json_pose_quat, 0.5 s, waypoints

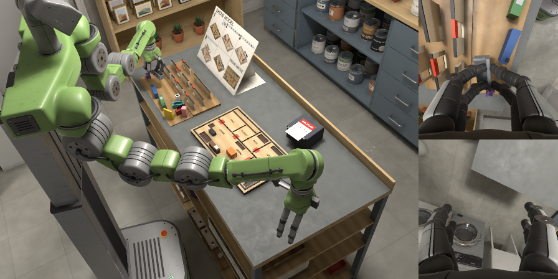R 623 -464 299, 0 0 -100, 76 64 0, 126, tips 18 -74 147, 18 74 147, -18 74 147, -18 -74 147. L 298 663 100, 0 1 -100, -93 -37 0, 2, tips 19 8 146, 18 -9 146, -18 -6 146, -18 12 146. Base. Camera 327 -1055 1353, 8 68 -73, 97 -21 -10
{"right": {"position": [0.623, -0.464, 0.299], "rotation": [0.000, 0.422, 0.907, 0.001], "gripper": 0.126, "thumb": [0.018, -0.074, 0.147], "index": [0.018, 0.074, 0.147], "middle": [-0.018, 0.074, 0.147], "ring": [-0.018, -0.074, 0.147]}, "left": {"position": [0.298, 0.663, 0.100], "rotation": [0.004, -0.827, 0.561, 0.001], "gripper": 0.002, "thumb": [0.019, 0.008, 0.146], "index": [0.018, -0.009, 0.146], "middle": [-0.018, -0.006, 0.146], "ring": [-0.018, 0.012, 0.146]}, "base": [0.000, 0.000, 0.000]}

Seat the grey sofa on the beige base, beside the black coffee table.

{"right": {"position": [0.624, -0.465, 0.299], "rotation": [0.000, 0.422, 0.907, 0.002]}, "left": {"position": [0.393, 0.484, 0.119], "rotation": [0.001, -0.818, 0.575, 0.001], "gripper": 0.000, "thumb": [0.018, -0.005, 0.140], "index": [0.018, 0.010, 0.137], "middle": [-0.018, 0.011, 0.137], "ring": [-0.018, -0.004, 0.138]}}
